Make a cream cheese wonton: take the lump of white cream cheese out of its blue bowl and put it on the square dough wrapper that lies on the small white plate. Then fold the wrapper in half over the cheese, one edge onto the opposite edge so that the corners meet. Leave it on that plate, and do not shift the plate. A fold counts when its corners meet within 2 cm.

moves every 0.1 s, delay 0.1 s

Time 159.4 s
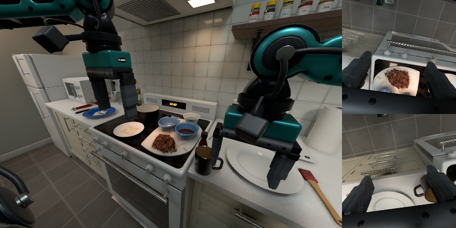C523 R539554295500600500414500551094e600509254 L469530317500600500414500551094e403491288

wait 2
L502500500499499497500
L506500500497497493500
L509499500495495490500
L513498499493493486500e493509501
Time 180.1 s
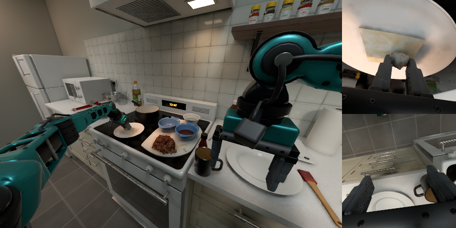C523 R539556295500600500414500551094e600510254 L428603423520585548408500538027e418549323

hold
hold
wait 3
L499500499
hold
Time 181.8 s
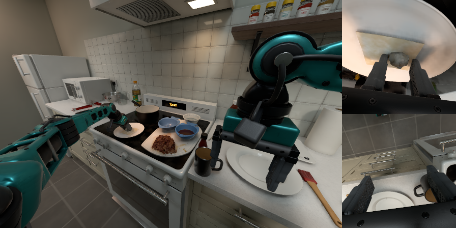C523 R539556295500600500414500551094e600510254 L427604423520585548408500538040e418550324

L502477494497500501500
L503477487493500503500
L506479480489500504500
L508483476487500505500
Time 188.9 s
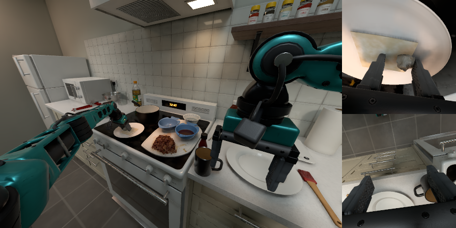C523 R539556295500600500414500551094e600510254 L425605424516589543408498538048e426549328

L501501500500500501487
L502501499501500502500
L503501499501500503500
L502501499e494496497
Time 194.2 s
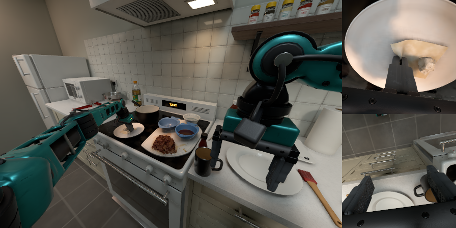C523 R539556295500600500414500551094e600510254 L435604419512595529408500539002e431547330

L490487504504500499500
L486491506505500498500
L486496507506500497500
L486501506507500497500
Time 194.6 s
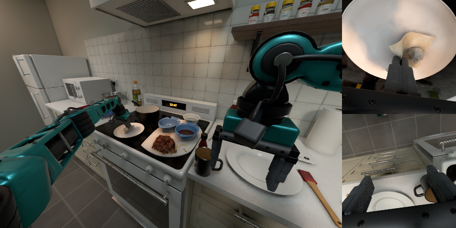C523 R539556295500600500414500551094e600510254 L430599421515593535408500539003e428545329

L487504505507500497500
L492503504
hold
hold
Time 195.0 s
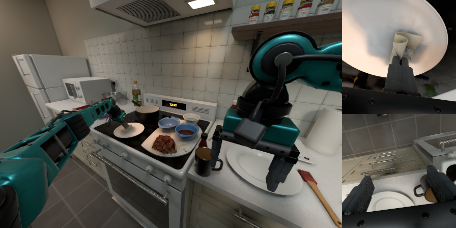C523 R539556295500600500414500551094e600510254 L426600423518589542408500539003e425547327

hold
L496500501502500499528
L493500503504500498500
L491500503504500498500
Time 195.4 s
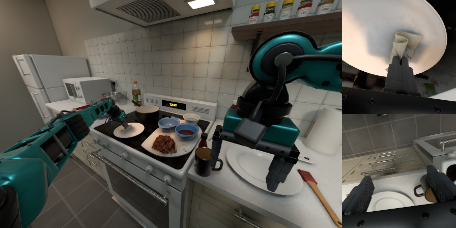C523 R539556295500600500414500551094e600510254 L424600424518588543408500539003e424547327

L493500503503500499500
L496500502
hold
hold
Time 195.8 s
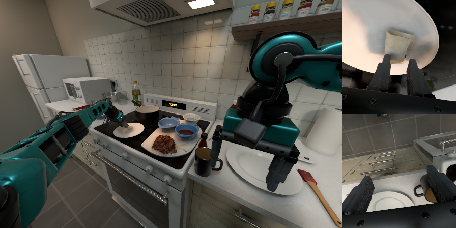C523 R539556295500600500414500551094e600510254 L422600425520586546408500539031e423548327

hold
hold
L499492499
L499483497
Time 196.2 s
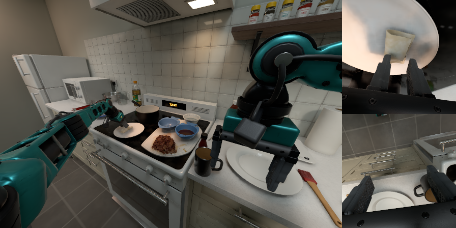C523 R539556295500600500414500551094e600510254 L422599425520586546408500539031e424548327

L498478493499500500500
L496476489497500501500e484487492
L494475483494500502500
L494475478492500503500
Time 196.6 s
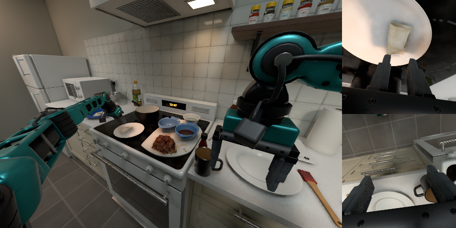C523 R539556295500600500414500551094e600510254 L421589421518588544408500539031e417544324

L494476477491500504500
L493478479491500504500
L495482483493500503500
L497487487495500502500
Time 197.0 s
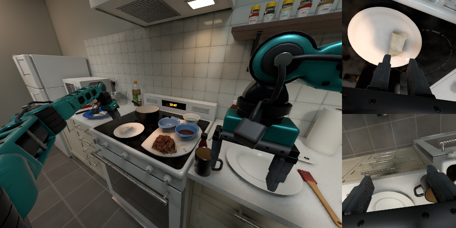C523 R539556295500600500414500551094e600510254 L418579412513594532408500539031e413539321

L498493493
L499498498
hold
hold
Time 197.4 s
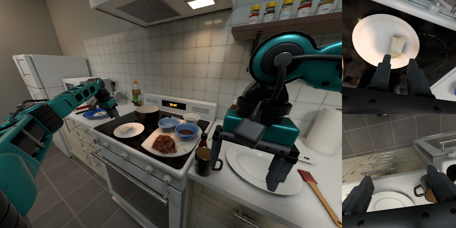C523 R539556295500600500414500551094e600510254 L417576409512595530408500539031e411538320

hold
hold
hold
hold
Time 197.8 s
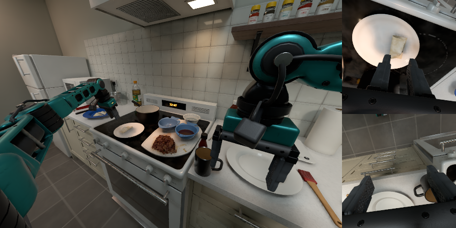C523 R539556295500600500414500551094e600510254 L417577409512595530408500539031e411538320

hold
hold
hold
hold
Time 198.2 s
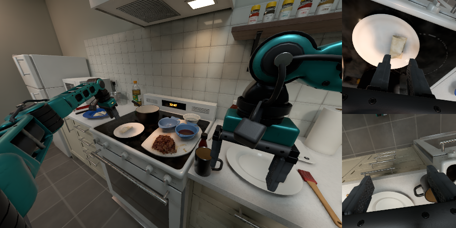C523 R539556295500600500414500551094e600510254 L417577409512595530408500539031e411538320

done
